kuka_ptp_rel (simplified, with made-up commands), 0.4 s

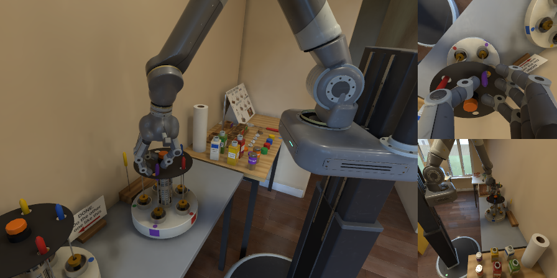R joints 6 29 17 121 -39 31 5, 552 48 292, 15 -7 -99, 91 40 11, 28, tips 0 -27 176, 30 24 178, 0 25 178, -30 -1 166. Torso joints 934. Base. Camera 369 643 677, 3 -90 -44, -100 -6 5

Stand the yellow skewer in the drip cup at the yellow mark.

PTP_REL {A1 12.69, A2 0.56, A3 8.64, A4 -7.61, A5 1.38, A6 9.27, A7 -30.81}
GRIP(27.6)
SET_ring({ring_x 0.0, ring_y 8.3, ring_z 4.3})
